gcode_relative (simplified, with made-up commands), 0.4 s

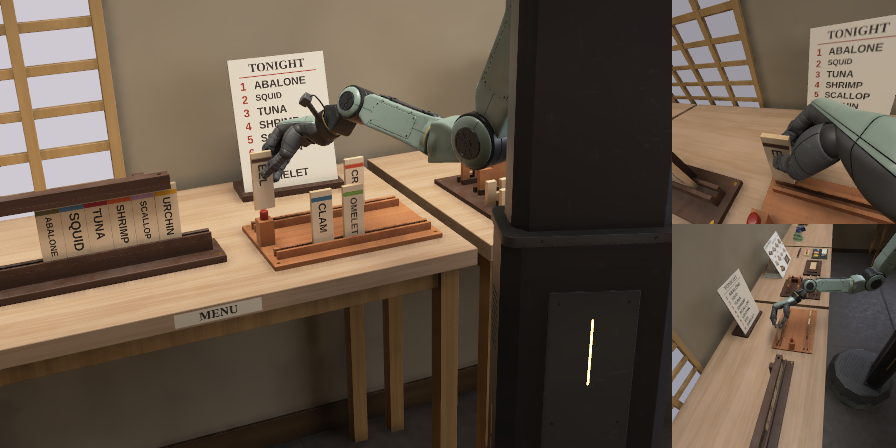R 520 524 138, -21 64 -73, 93 36 5, 3, tips 20 43 148, 27 65 150, 6 65 150, -16 60 146. Camera -1300 333 757, 92 2 -38, 1 -100 -4

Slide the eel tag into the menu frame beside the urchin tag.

G91 G1 X-51.9 Y55.3 Z34.8 A0.0 B0.0 C0.0 S0.0
